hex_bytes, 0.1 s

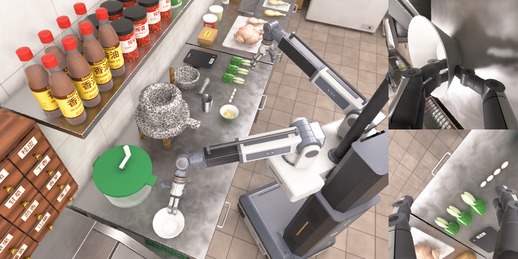R 421 1118 1389, 0 100 0, -92 0 -40, 126, tips 0 -75 146, 12 74 147, -12 74 147. L -90 1303 530, -18 71 -68, 18 71 68, 0, tips 0 7 142, 12 -9 145, -12 -8 145. Camera 1349, 1 79 62, 100 -1 0

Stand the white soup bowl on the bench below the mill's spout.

8008008008008008000008008008008008008008008008007C282874E7FE7D17D3FFF8007F47F78008107F980080F7ED
